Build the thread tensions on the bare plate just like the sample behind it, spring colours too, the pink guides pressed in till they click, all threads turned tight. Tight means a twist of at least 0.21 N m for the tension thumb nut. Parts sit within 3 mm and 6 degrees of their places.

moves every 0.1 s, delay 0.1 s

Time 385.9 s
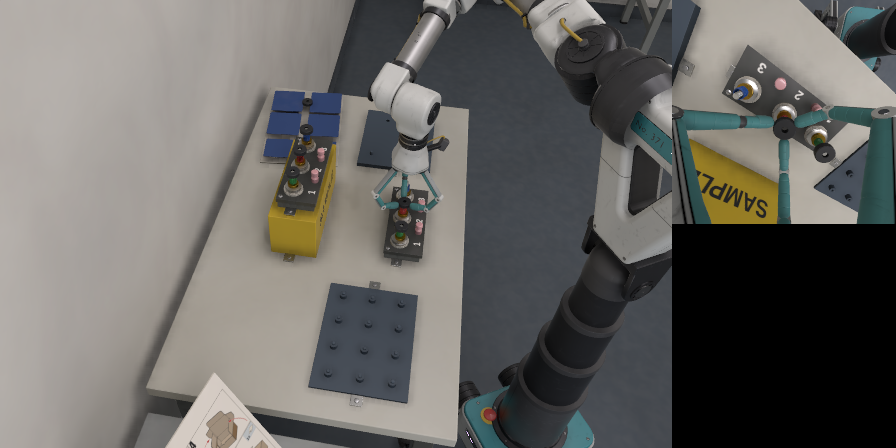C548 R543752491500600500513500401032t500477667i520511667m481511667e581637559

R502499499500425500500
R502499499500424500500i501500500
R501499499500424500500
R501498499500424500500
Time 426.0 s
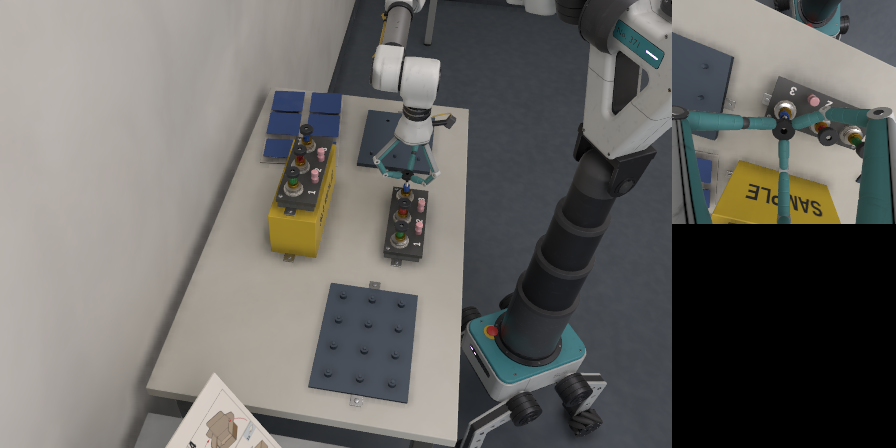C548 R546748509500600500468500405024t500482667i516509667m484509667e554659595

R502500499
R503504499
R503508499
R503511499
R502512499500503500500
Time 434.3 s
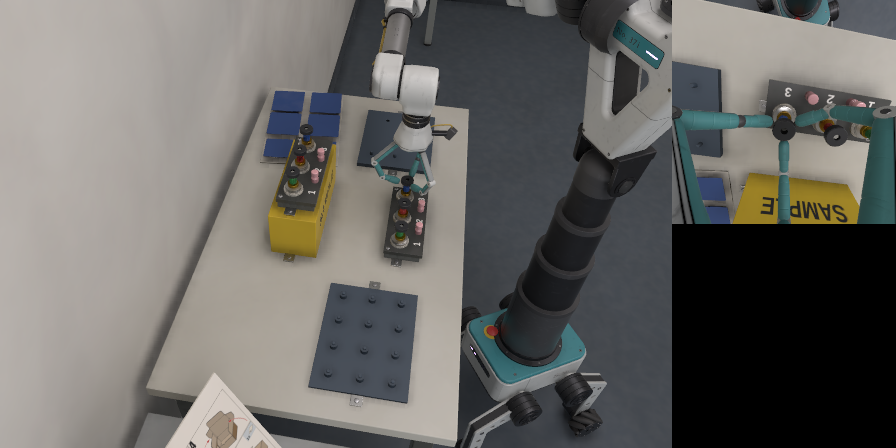C548 R547752508500600500450500414029t500479668i518510667m482510668e554661595

R501499499500504500500t500499500i496498500m501500500
R502499499500504501500t500502498i498499499m503498498
R502499499500504501500t500507496i494496496m507496495
R502499500500515500500t500509496i492496495m509495495
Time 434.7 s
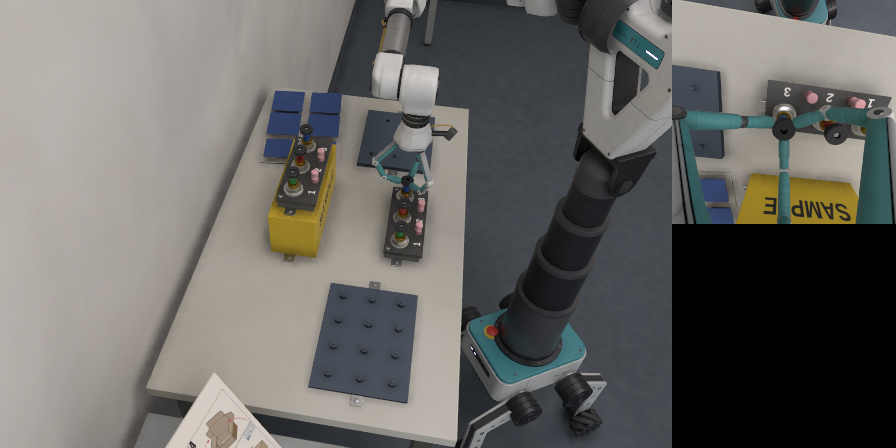C548 R547752508500600500446500416026t500480667i516509668m484509668e554662595

R501499500500536500500t500507497
R501498499500555500500
R501498499500567500500e504502504
R501498499500572500500m507494496
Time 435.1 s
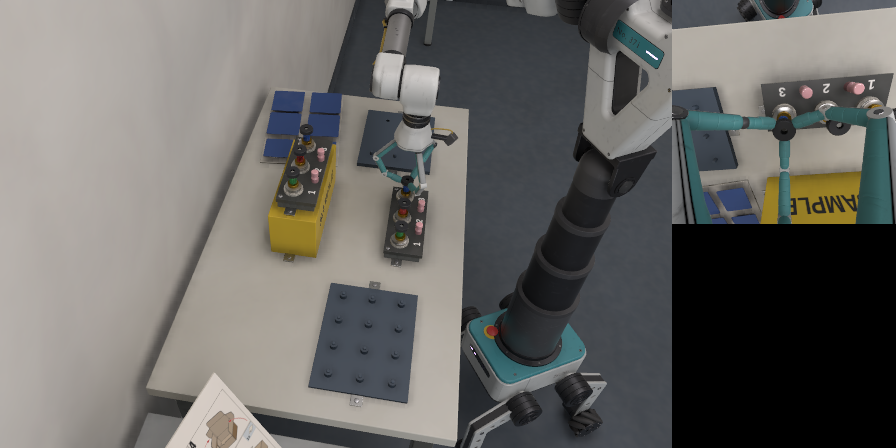C548 R547752508500600500418500442024t500482667i516509667m485510667e555663595

R501499499500573500500t500507496i491496495m508493495
R501499499500574500500t500508496i489496495m510493495
R501498500500574500500t500509495i488495494m511492494
R501498500500574500500
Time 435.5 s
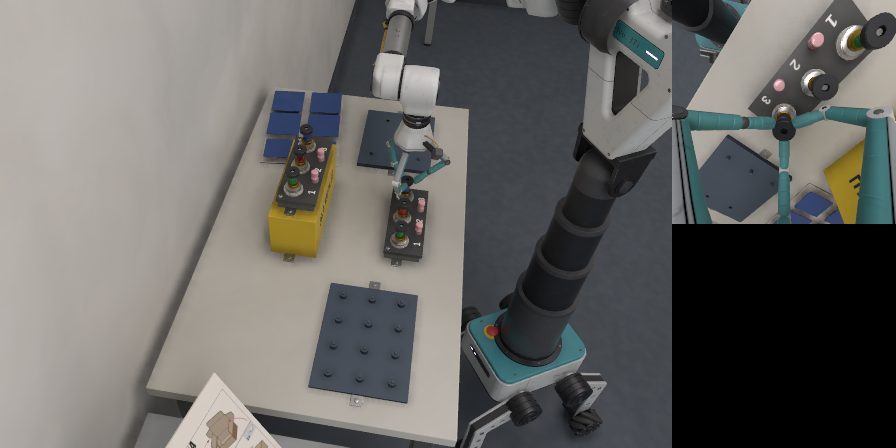C548 R547752508500600500402500518024t500482667i516508667m484509667e556665595

R502498500500573500500
R502498500500573500500
R502498500500574500500e504502503
R502499500500574500500
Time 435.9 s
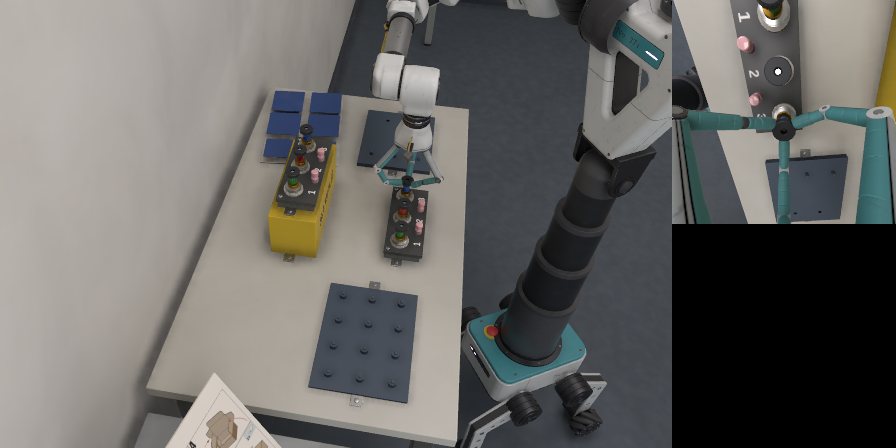C548 R546752508500600500445500583024t500482667i516508667m484509667e557667595

R502499500500574500500
R502499500500574500500
R502498499500574500500
R502498499500573500500
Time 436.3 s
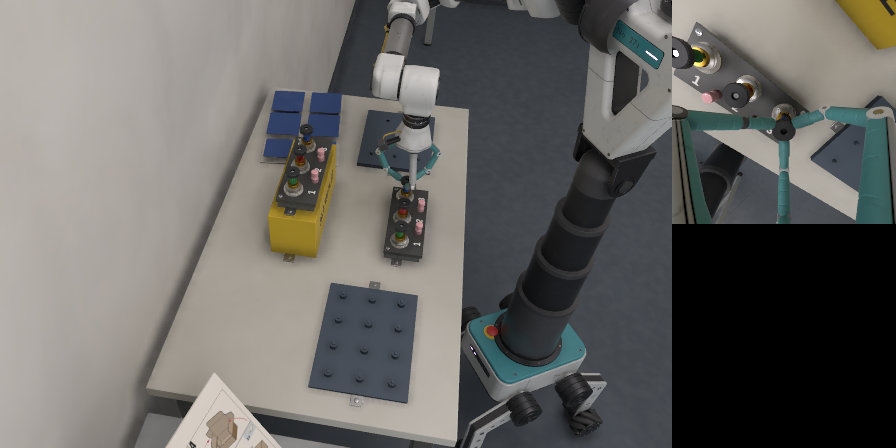C548 R546752508500600500522500598024t500482667i516508667m484509667e558669595

R502499499500573500500
R502498499500573500500
R502499499500574500500t500508496i488496494
R502499499500574500500e505504503
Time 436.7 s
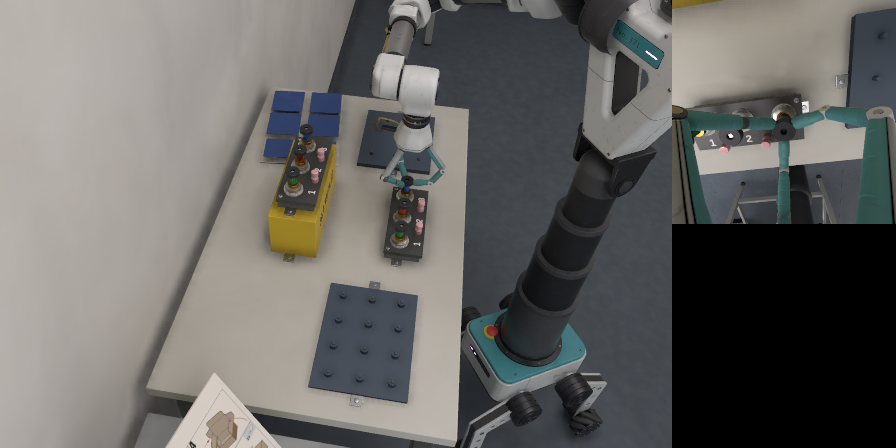C548 R546752509500600500585500552024t500482667i516508667m484509667e559672596

R502498499500574500500
R502498499500574500500
R502498499500574500500
R502499499501574500500
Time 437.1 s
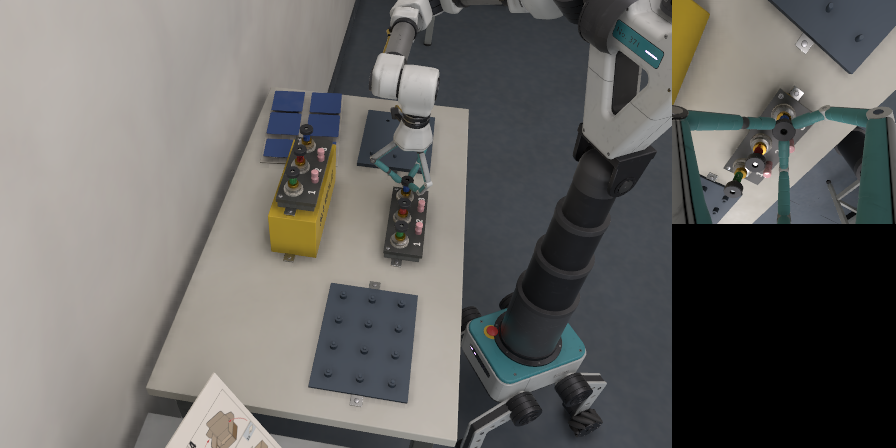C548 R547753509501600500597499474024t500482667i516509667m484509667e561674596

R501499499501573500500
R501498499501573500500
R501498499500573501500e506506502
R501499499500562501500
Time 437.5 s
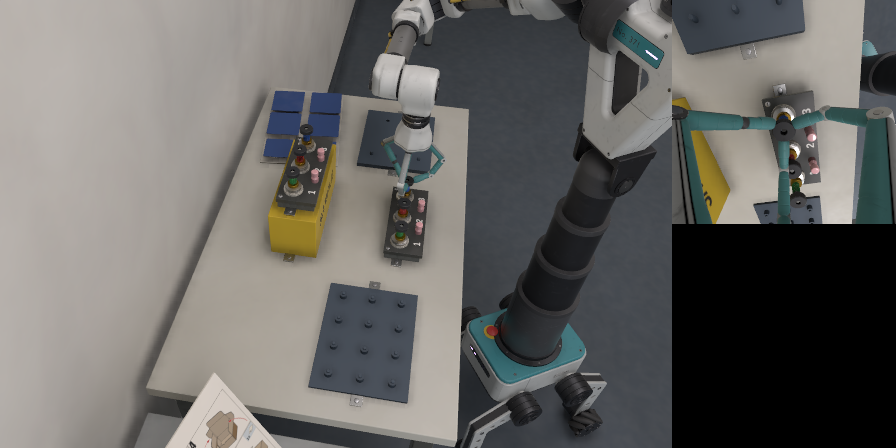C548 R547753509501600500548500412024t500482667i516509667m484509667e562677595

R501498499500541501500
R501498499500520500500
Rt500505498i491498496m508494495
hold
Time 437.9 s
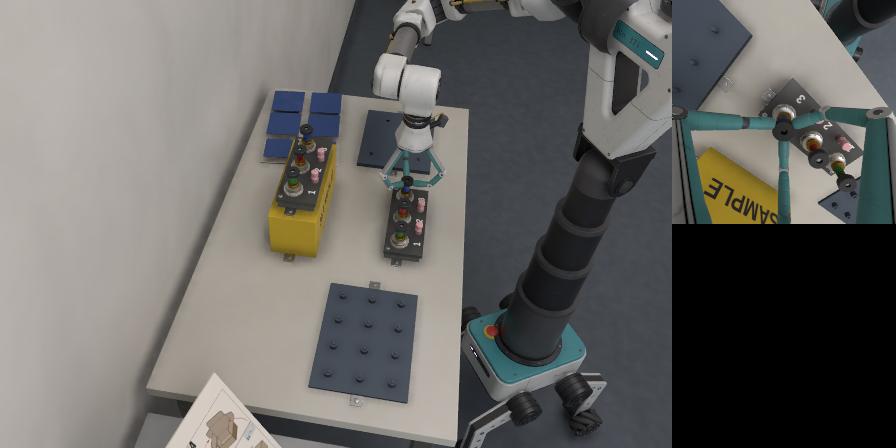C548 R547753508500600500505500400024t500482667i516509667m484509667e563678595

hold
R501499499500499500500t500504498i493499497m506496496
R501499499500498500500t500501499i498499499m502499499
R501499499500496500500t500499500i501500500m500501500
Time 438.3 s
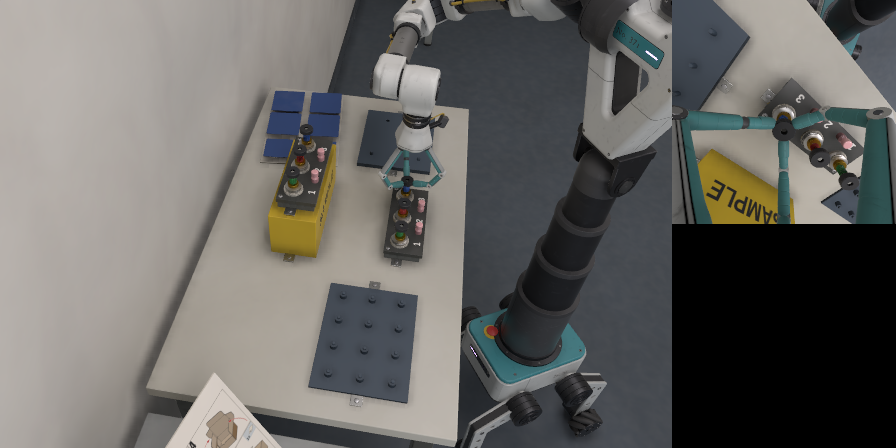C548 R547753508500600500505500400024t500481667i516509667m484509667e563678596

R501499499501492500500t500499500m499501500
R501499499501474500500t500498500i502501500m498501500
R501499499500454500500t500498500i502501500m498501500
R501498499500437500500t500497500i503502500m498501500
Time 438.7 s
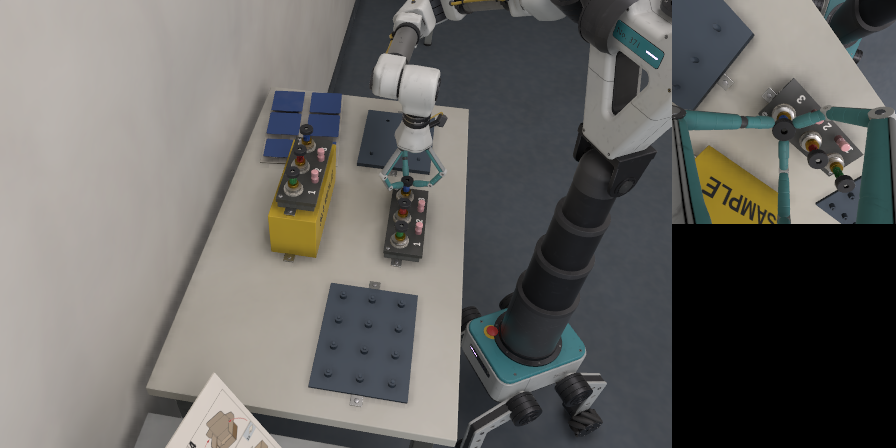C548 R547753508500600500528500404030t500478667i518510667m481510668e562678595

R501498500500430500500t500498500m498501500
R502498500500427500500m498501500
R502499499500427500500m499501500e496486504
R501499499500426500500
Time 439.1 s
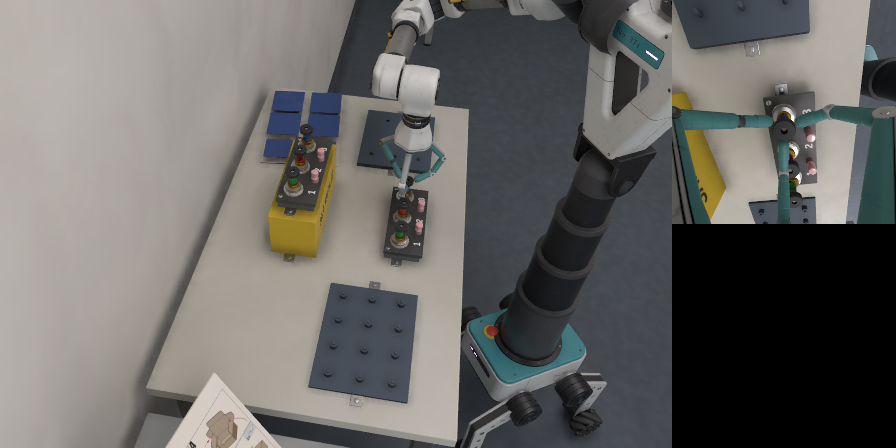C548 R547752508500600500587500451034t500476667i520512667m479512668e561675595

R501499500500426500500
R501499500500426500500
R501499500500426500500i501500500
R501498499500426500500
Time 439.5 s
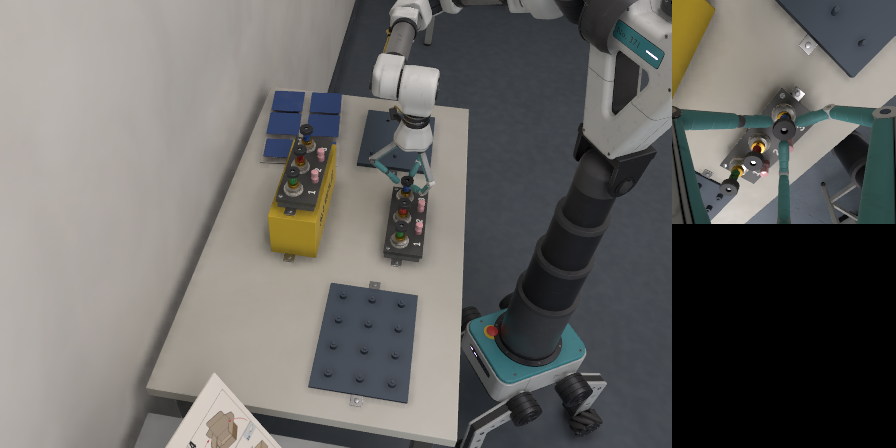C548 R547752509500600500598500519034t500476667i520512667m479512668e559672595

R501498499500426500500
R502498499499426500500
R502499499499426500500
R502499499499426500500
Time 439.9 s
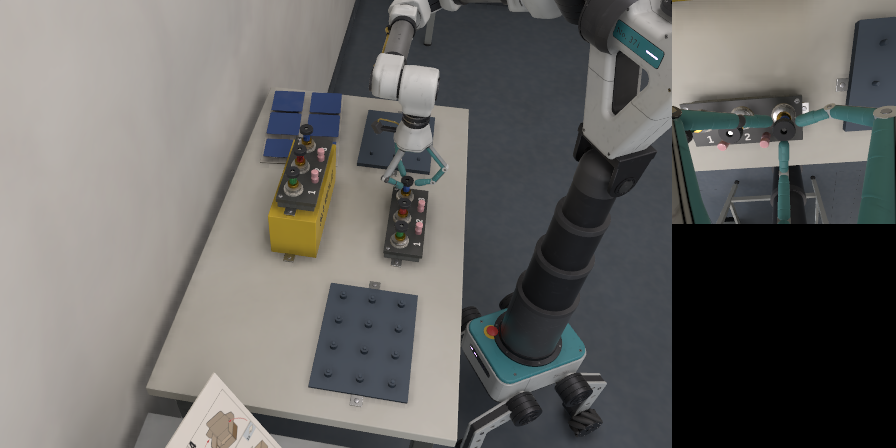C548 R546752508500600500554500584035t500476667i521512667m479512668e558670595

R501499499500426500500e497489502
R501499499500427500500
R501499500500427501500
R501499500500426500500
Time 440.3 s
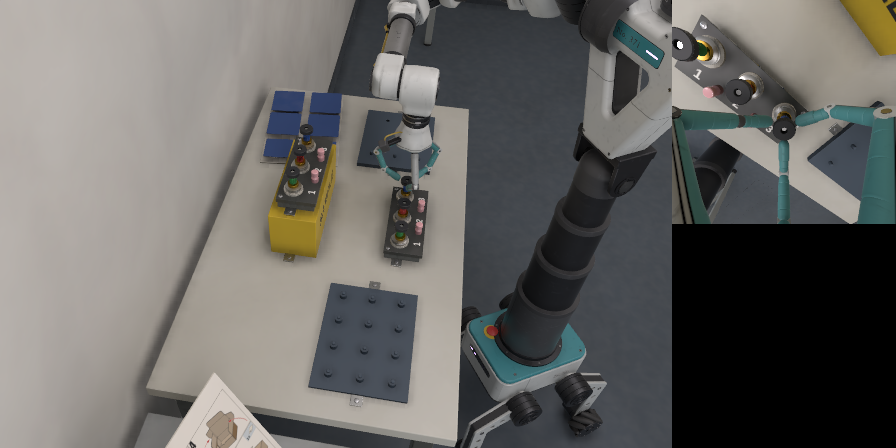C548 R546752508500600500467500594035t500476667i521512667m479512668e557667595

R501499500500426500500
R501499499500426500500
R501499499500426500500
R502499499500426500500
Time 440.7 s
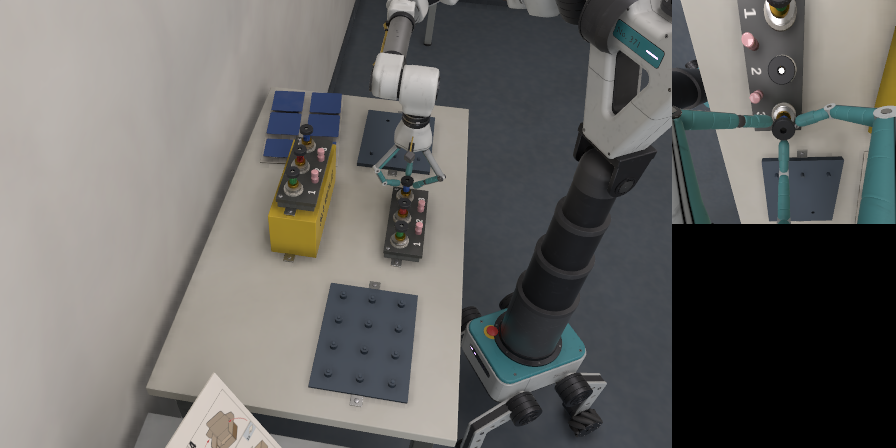C548 R546752508500600500413500550035t500476667i521512667m479512668e556665595

R502498500500426500500
R502499500500426500500
R501499499500426500500e498490502
R501499499500426500500
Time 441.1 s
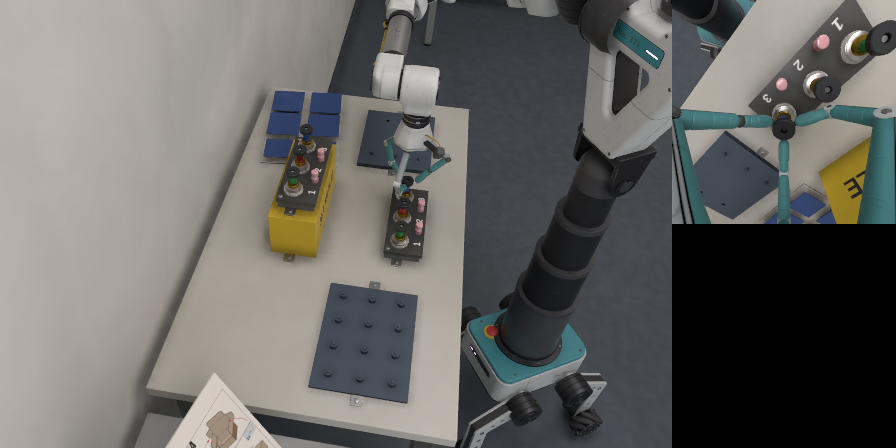C548 R547752509500600500404500471035t500476667i521512667m479512668e555663595

R501498499500430500500
R501499499500449500500
R502499500500471500500
R501499499500488500500
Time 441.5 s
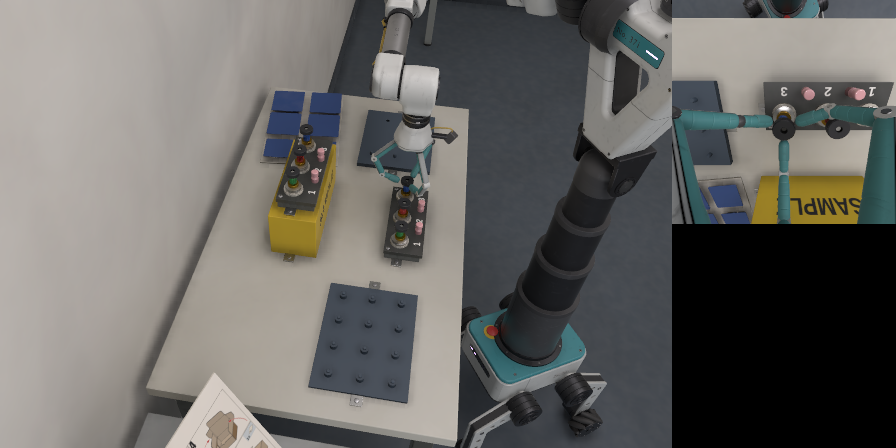C548 R547752508500600500447500415035t500476667i521512667m479512668e554661595

hold
hold
hold
hold
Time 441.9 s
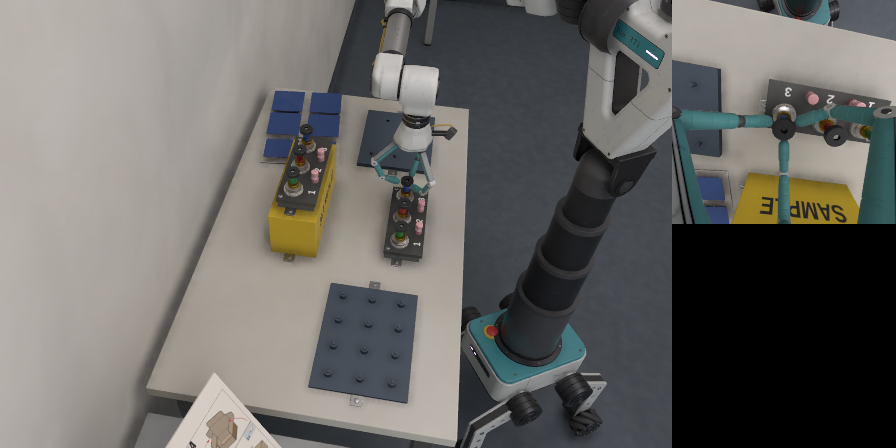C548 R546752509500600500450500413035t500476667i521512667m479512668e554661594

hold
hold
R501499500
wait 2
R502500500500501500500t500505500i496498500m505497499
R502499500500502500500
R501499499500503500500t500505500i496498500m504498500
R501499499500504500500t500505500i496498500m500500501
R501499499500504501500t500502499i497499499m503499499
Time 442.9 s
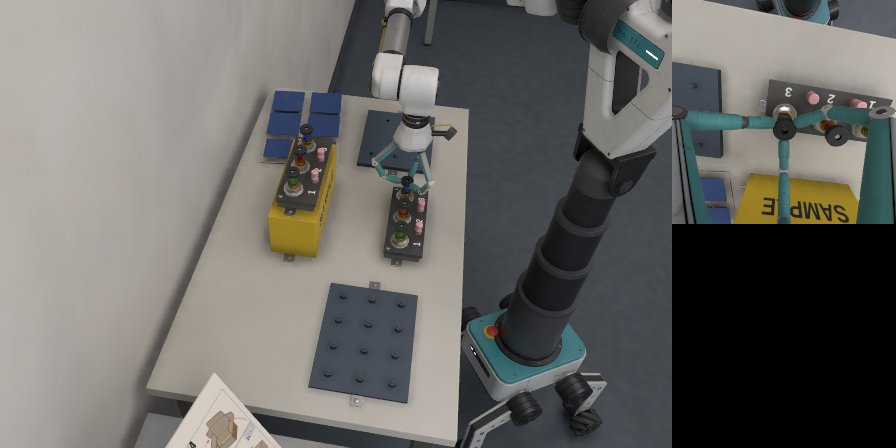C548 R547752509501600500448500415026t500482668i517510668m483510668e554661595

R501499499500508501500t500505497i494497497m507496496
R501499499500526500500t500508494i490495494m511493493
R501499499500546500500t500506497i492496496m507495496
R501499499500563500500t500505497
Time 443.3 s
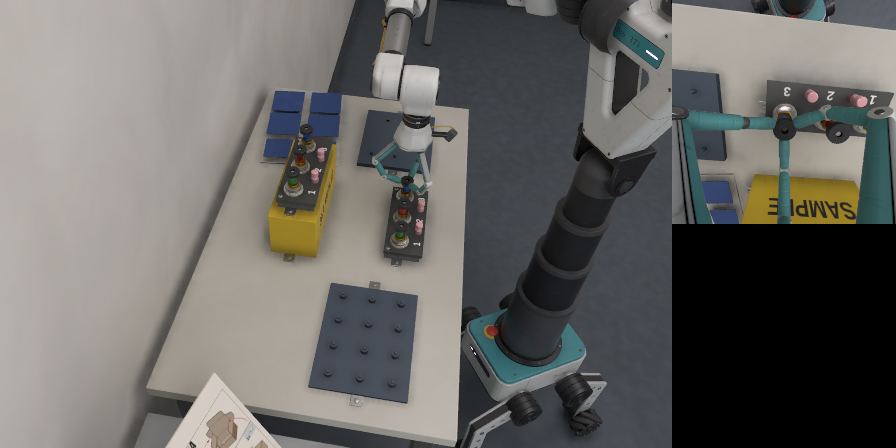C548 R546753509500600500436500423024t500483666i517509667m484509667e555662595

R501498499501570500500
R501498499500573500500t500506497i491496496m508495496
R501499499500573500500t500508496i490495495m509495495e503502502
R501499499500574500500t500509495i489495494m510494494
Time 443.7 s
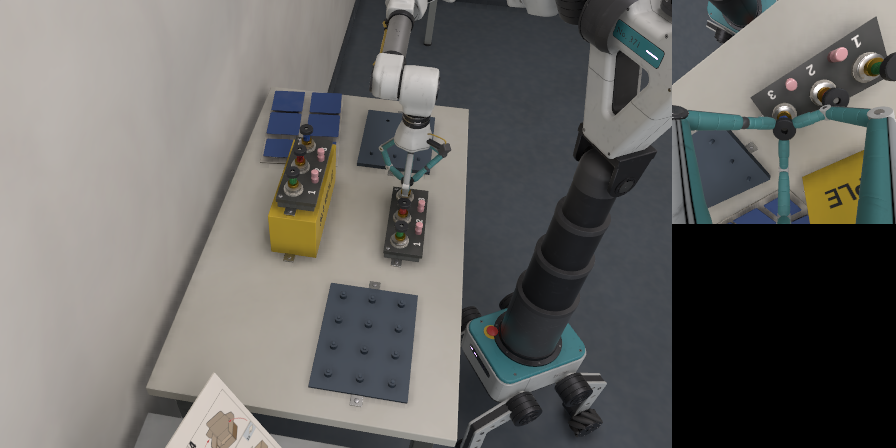C548 R547753509500600500401500488024t500482667i516509667m484509667e556664595

R501499499500574500500
R501499499500574500500
R501498499500574500500
R500498499500574500500
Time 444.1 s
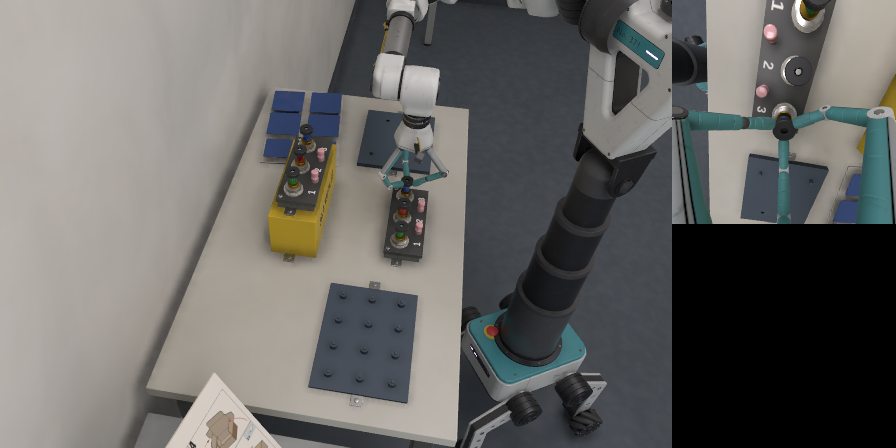C548 R547753509500600500429500571024t500482666i516509667m484509667e556666595

R500498499500574500500
R500498499500574500500
R500499500500573500500
R500499500500573500500
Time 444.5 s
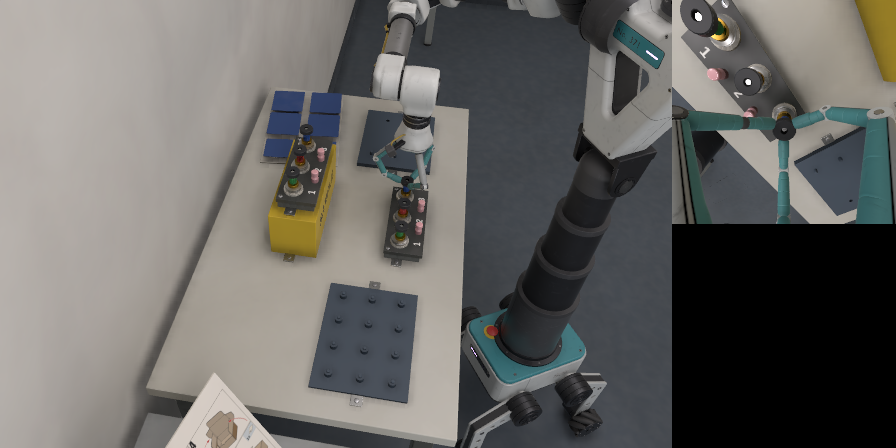C548 R547753508500600500492500600024t500482666i516509667m484509667e558669595

R500498500500574500500e505503504
R500499500500574500500
R500499500500574500500
R501499500500574500500
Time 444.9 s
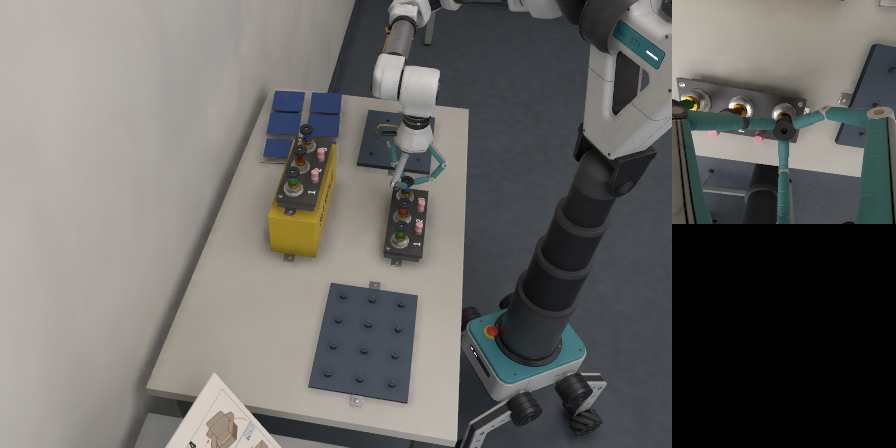C548 R547753508500600500566500575024t500482666i516509667m484509667e559671595

R501499500500574500500
R501498500500574500500
R501498500500574500500e505504504
R501498500500574500500
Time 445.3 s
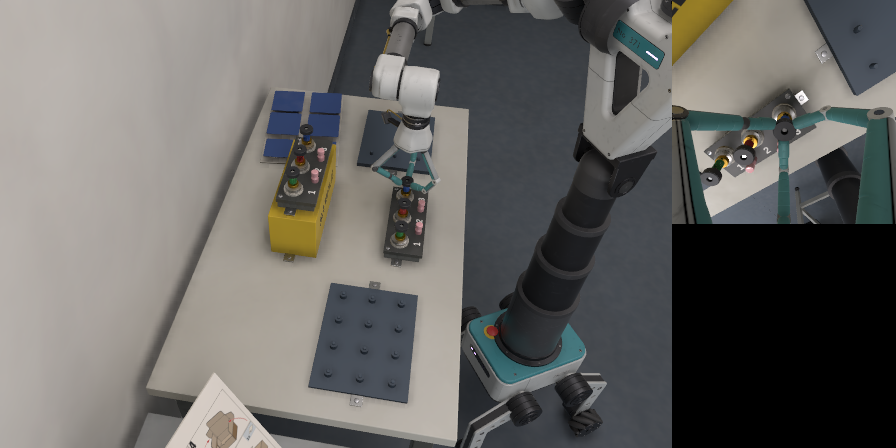C548 R546753508500600500600500494024t500483666i516509666m484509667e560673596

R502498500500574500500
R502498500500573500500
R502498500500573500500
R502498500500573500500
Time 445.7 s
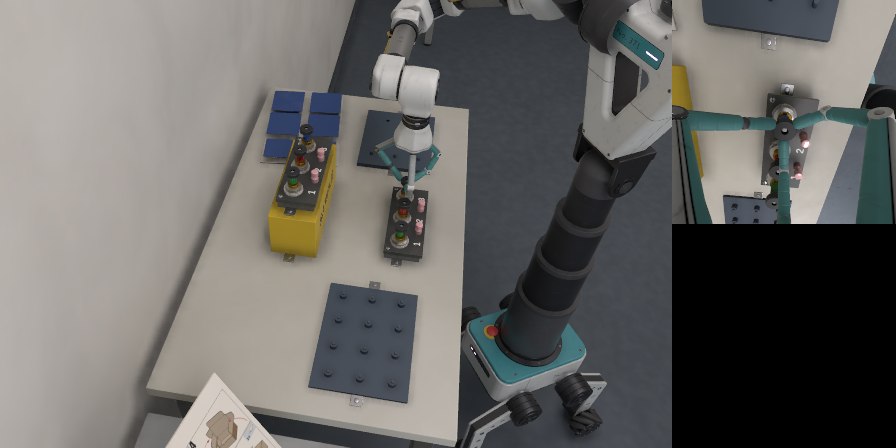C548 R546753508500600500572500431024t500483666i516510666m484509667e562676596

R502498500500570500500
R502498499500552500500
hold
Rt500506498i492495496m510495495
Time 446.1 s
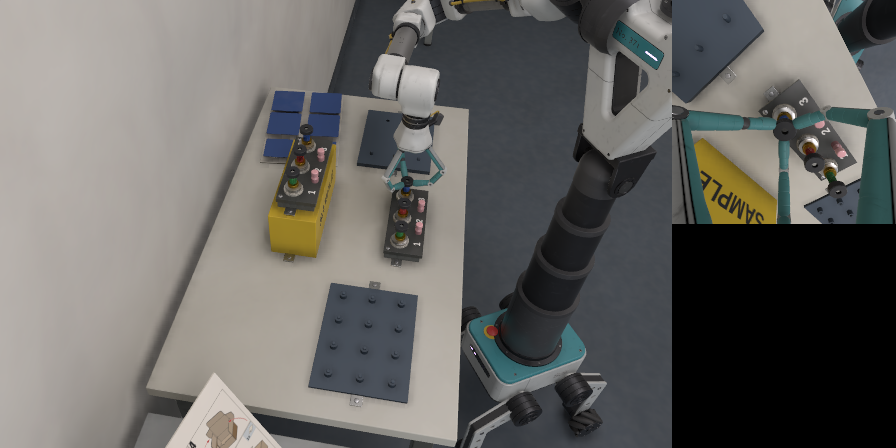C548 R546753509500600500508500400024t500483666i516509666m484509667e563679595

Rt500504499i494496497m508496496
hold
Rt500505498
Rt500503499i496498499m504498498
R502499500500499500500t500500499i499500500m501500500
R502499499500497500500t500499500i501501500m499500500
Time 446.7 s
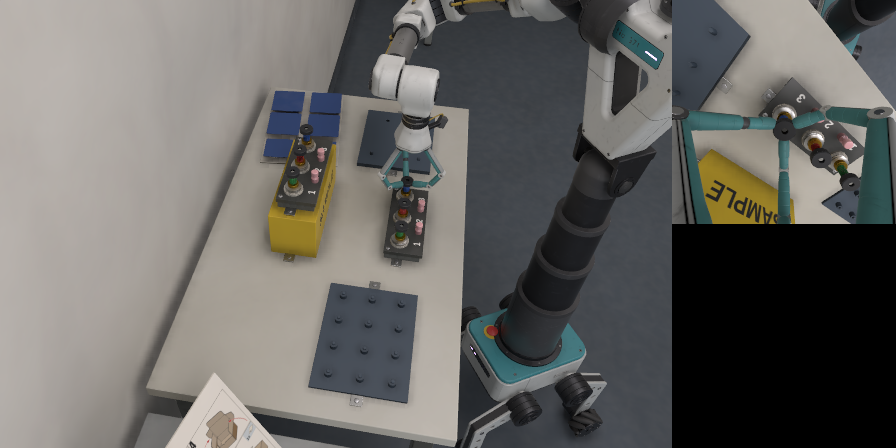C548 R546753509500600500505500400024t500482667i517509667m484509667e563679595

R501499500500496501500t500498500m499501500
R501499499500484501500t500498500i502501500m498501500
R501499500500464501500t500497500i502501500m498502500e498490503
R501499499500445500500i503501500m498502500
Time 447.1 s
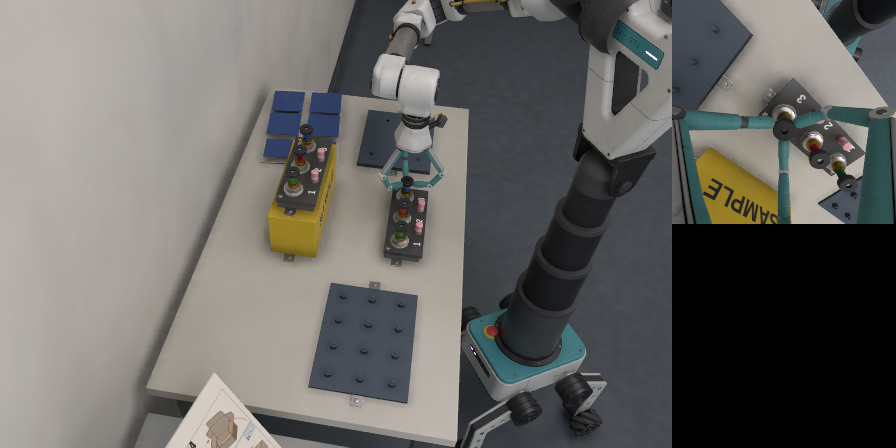C548 R546753509500600500520500402030t500479667i519511667m481510667e563678596

R501499499500433500500i501501500
R501499499500428500500t500499500i501501500
R502499500500427500500m499500500
R501498500500426500500
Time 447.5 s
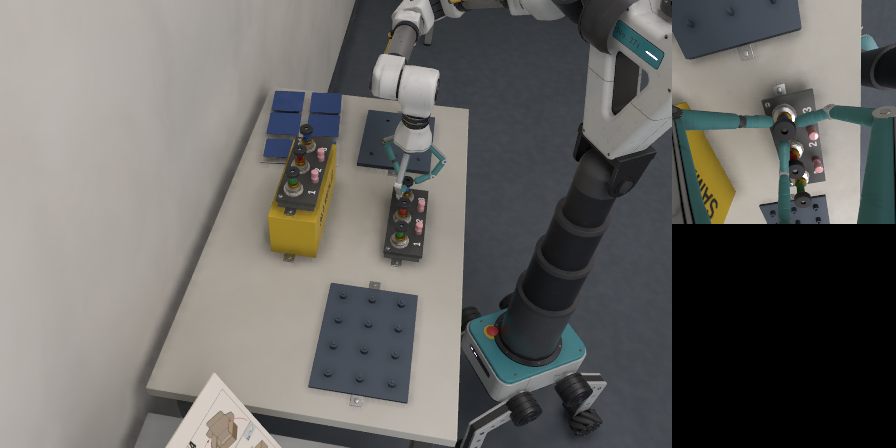C548 R546753508500600500575500434034t500477667i520512667m480512667e561675596

R502499500500426500500
R501499499500426501500e496487503
R501499499500426501500
R501498499500426501500
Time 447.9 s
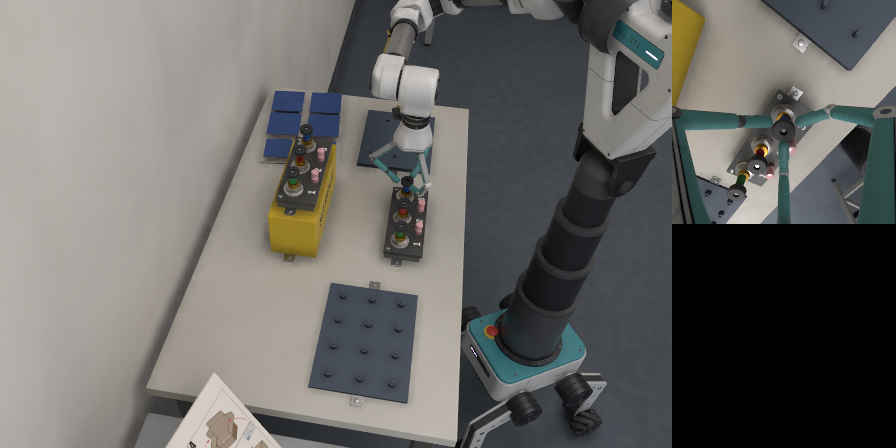C548 R546753509500600500600500509034t500477667i520512667m479512667e559672596

R501498499500426500500
R502499499500427500500
R501499500500427500500
R502499500500427500500
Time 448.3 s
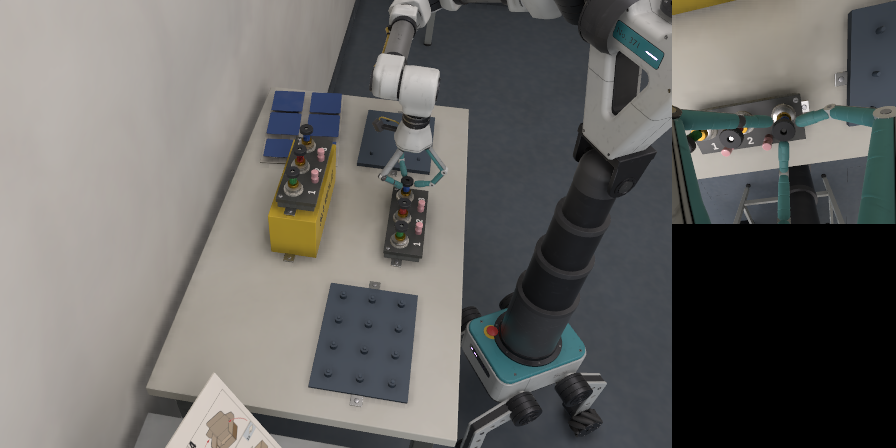C548 R546753509500600500554500584034t500477667i520512667m479512667e558670595

R501499499500426500500
R502499499500426500500
R501499499500426500500
R501499499500426500500e498490502
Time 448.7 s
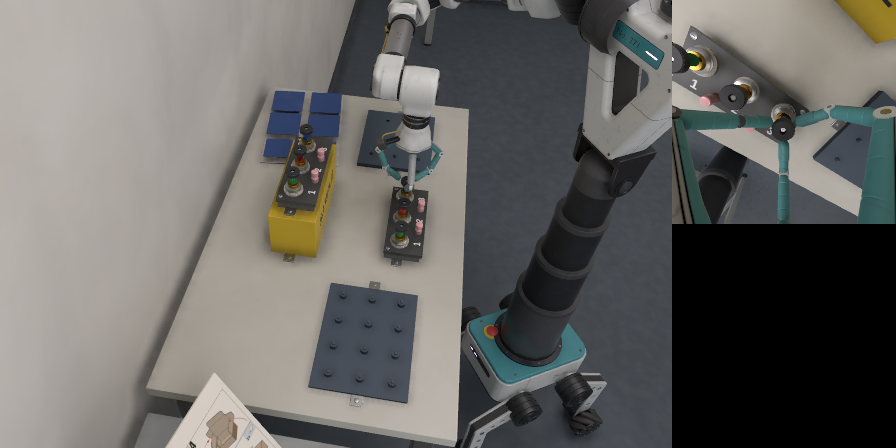C548 R546753509500600500487500599034t500477667i520512667m479512667e557668595

R501499500500426500500
R501498500500426500500
R501499500500426500500
R502499499500426500500
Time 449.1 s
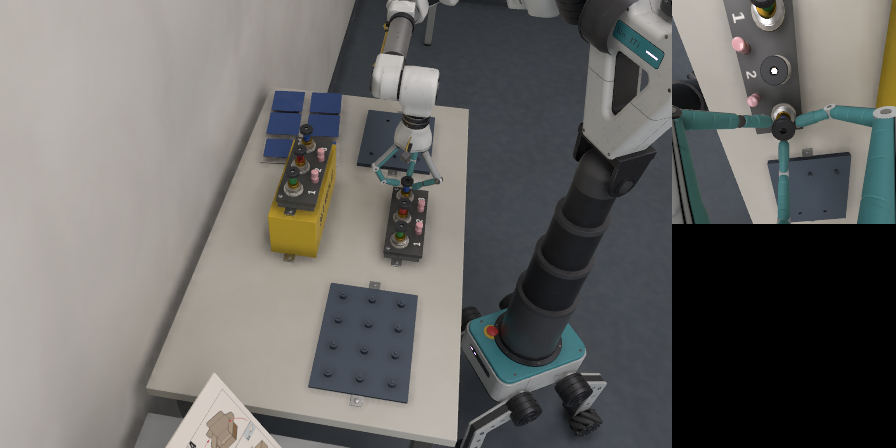C548 R546753509500600500419500559034t500477667i520512667m479512667e556665595

R502499499500426500500
R501499499500426500500
R501499499500427500500e498490502
R501499500500427500500
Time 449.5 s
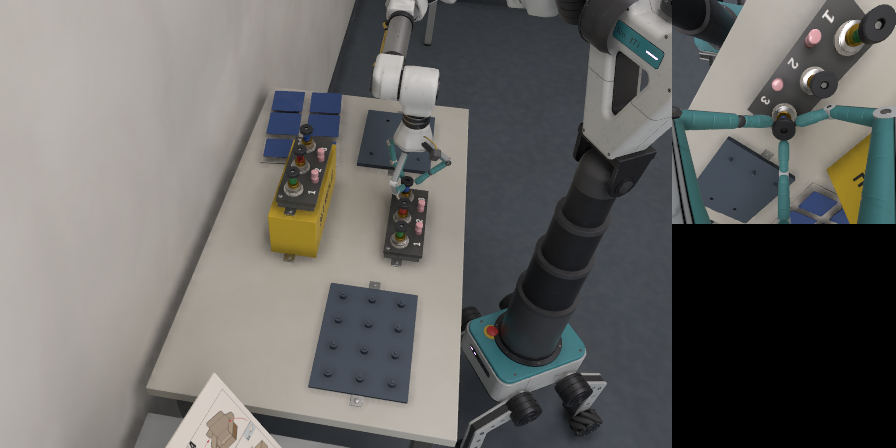C548 R546753509500600500402500482034t500477667i520512667m479512667e555664595

R501498499500427500500
R501498500500438500500
R502499499500459500500
hold
